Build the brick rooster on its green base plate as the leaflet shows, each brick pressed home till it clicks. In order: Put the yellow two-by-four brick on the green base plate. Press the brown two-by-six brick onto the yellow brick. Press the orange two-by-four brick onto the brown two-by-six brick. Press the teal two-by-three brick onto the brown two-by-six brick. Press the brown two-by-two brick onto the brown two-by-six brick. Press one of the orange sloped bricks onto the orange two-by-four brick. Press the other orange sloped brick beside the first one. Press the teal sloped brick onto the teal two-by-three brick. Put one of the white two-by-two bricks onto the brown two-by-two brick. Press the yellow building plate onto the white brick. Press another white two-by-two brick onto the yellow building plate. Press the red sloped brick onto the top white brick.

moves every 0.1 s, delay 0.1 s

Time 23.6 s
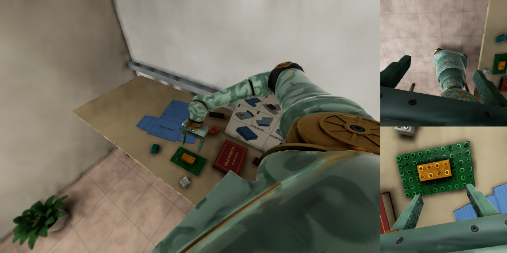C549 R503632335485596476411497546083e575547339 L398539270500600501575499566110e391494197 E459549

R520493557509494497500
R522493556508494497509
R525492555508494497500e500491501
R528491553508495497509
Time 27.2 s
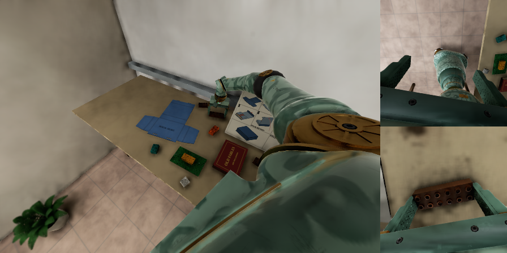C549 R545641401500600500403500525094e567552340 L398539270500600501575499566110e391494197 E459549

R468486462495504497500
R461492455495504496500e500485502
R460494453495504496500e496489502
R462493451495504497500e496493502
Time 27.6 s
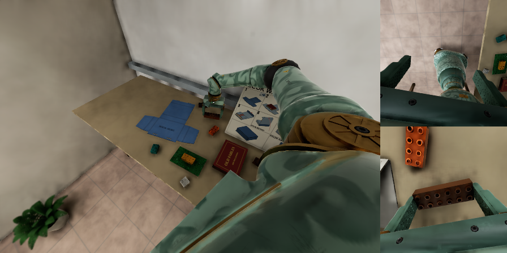C549 R533634387504600495405505530094e571545340 L398539270500600501575499566110e391494197 E459549

R463493450497504497500
R466492450499504498500
R468490449500504499500
R472487447501505499500
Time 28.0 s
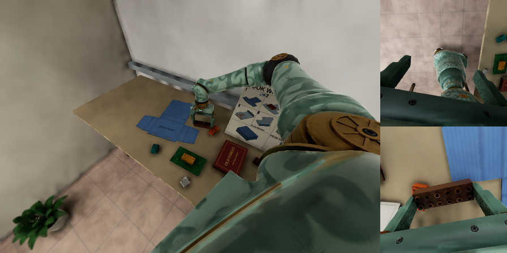C549 R517631366508599491407510536094e569542341 L398539270500600501575499566110e391494197 E459549

R474487446502505500500
R477491444503505502500
R480496443503505503500
R483501443504506505500
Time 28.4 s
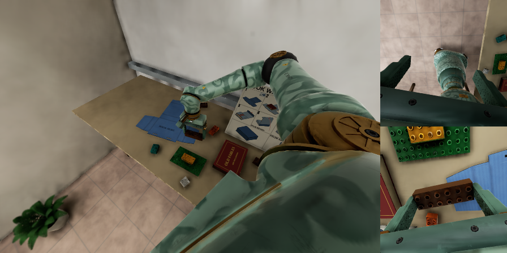C549 R506626343507600495410508543094e567541342 L398539270500600501575499566110e391494197 E459549

R486507446504506505500
R491518464502504504500
R496525483
R500517495
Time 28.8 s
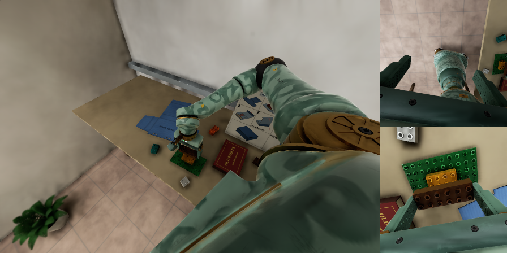C548 R499630322501600500413500550094e562546343 L398539270500600501575499566110e391494197 E459549

R501506499
hold
hold
R499501500
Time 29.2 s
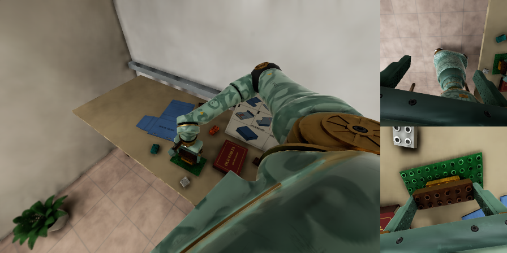C549 R499635321500600500413500550094e561549342 L398539270500600501575499566110e391494197 E459549

R499503501
R500503500
R500503500
hold
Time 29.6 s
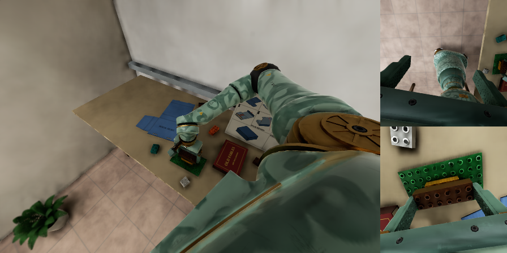C549 R499636321500600500413500550094e561549342 L398539270500600501575499566110e391494197 E459549

R499500500
hold
R500500499
R501500499
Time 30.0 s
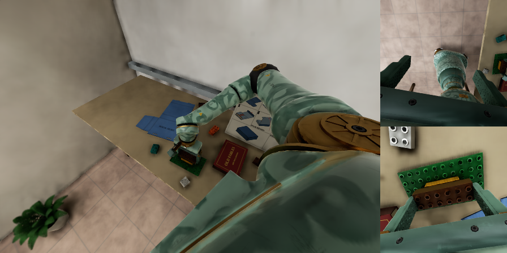C549 R499636321500600500413500550094e560550342 L398539270500600501575499566110e391494197 E459549

R502500499
R502500500
R501501501
R500505501
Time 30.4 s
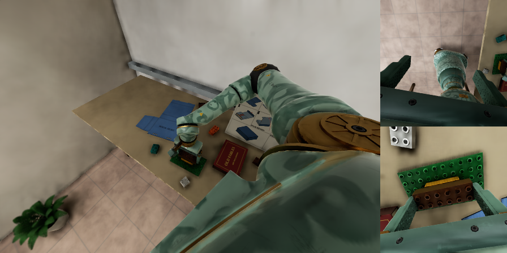C549 R499636321500600500413500550094e561550342 L398539270500600501575499566110e391494197 E459549

R500509500
R500513500
R500515500
R500514500
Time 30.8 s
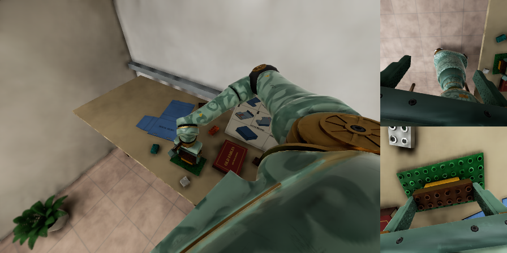C548 R499637322500600500413500550094e560550343 L398539270500600501575499566110e391494197 E459549

hold
hold
R500507500e498501500
R500502500e498499500
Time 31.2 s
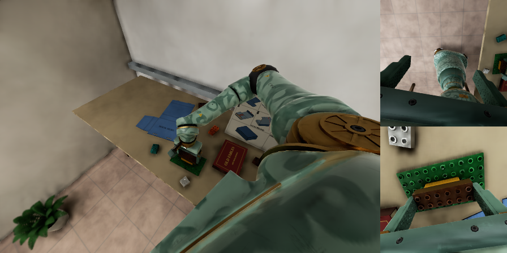C548 R499637322500600500413500550094e560550343 L398539270500600501575499566110e391494198 E459549

R500500500e500498500
R500499500500501501512
hold
R500500499500500500500
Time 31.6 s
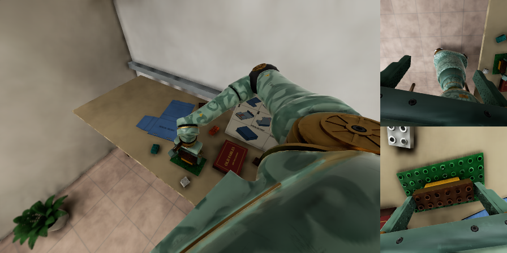C549 R499637321500600500414500551106e560550342 L398539270500600501575499566110e391494197 E459549

hold
R500498500
R500489500500503501500
R501482501501508501500
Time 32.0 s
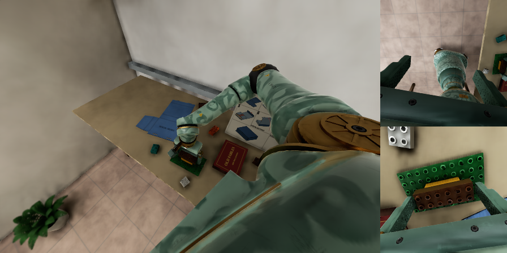C549 R499637321500600500414500551106e560550342 L398539270500600501575499566110e391494197 E459549

R502484502502517501500
R501491503502524501500
R501496503503527501500
R502499503503528501500
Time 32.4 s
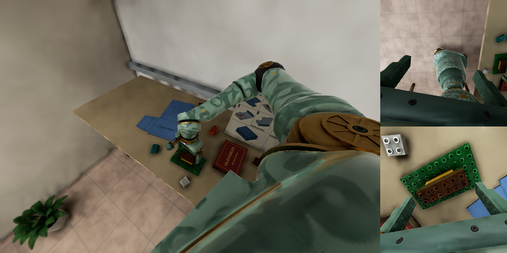C549 R499631323498600503432496573106e563548342 L398539270500600501575499566110e391494197 E459549

R503500504503527501500
R504500505503527501500
R505499506502528500500
R506499507501528500485
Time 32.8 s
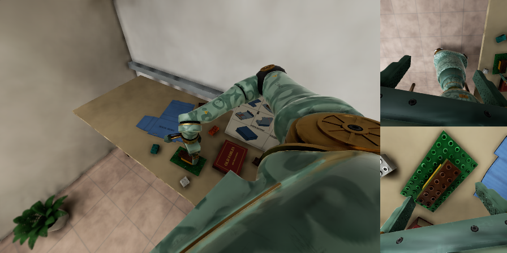C549 R501631324499600508467492594106e565550341 L398539270500600501575499566110e391494197 E459549

R507499508501528500500
R509499509500528500486
R510499511499527501500
R511498513498527501485
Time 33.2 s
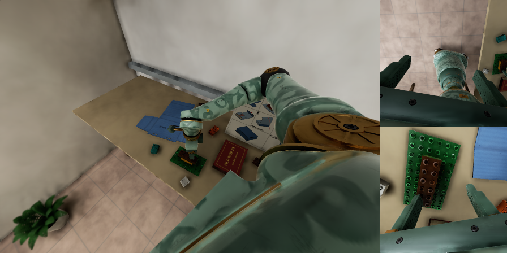C549 R504631328502600508509492599077e568551340 L398539270500600501575499566110e391494197 E459549

R513498513498527501500
R513498515498527502485
R514498516498528502500
R515498517498528502500
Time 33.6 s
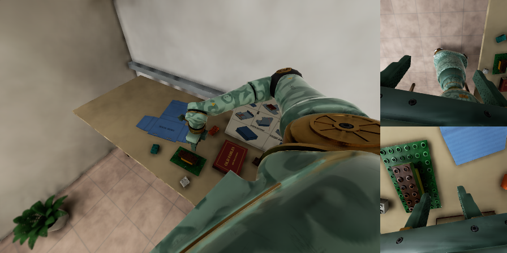C549 R510630335502600503549496587047e576551338 L398539270500600501575499566110e391494197 E459549

R517500519499528502500
R518500521500527502500e515492494
R519501522500527501500e512492495
R519502523500528500500e512497494
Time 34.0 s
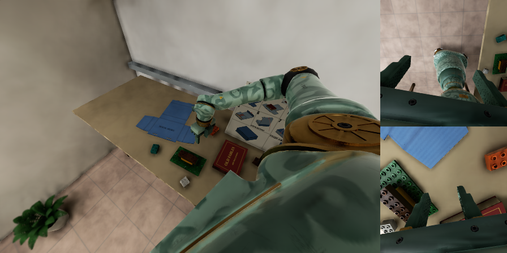C549 R517630343500600502581499559047e583549335 L398539270500600501575499566110e391494197 E459549

R520502522500528499500e511499494
R519501521501527499500e509498495
R517500520501527500500e507497496
R515499518500528500500
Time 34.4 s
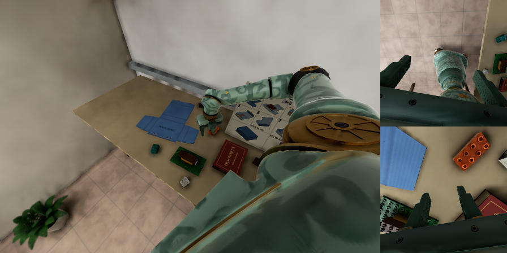C549 R525631353501600502598499521047e588547332 L398539270500600501575499566110e391494197 E459549

R514498516500528500500
R513497515500528500500
R513497514500528500500
R512497513500527500500
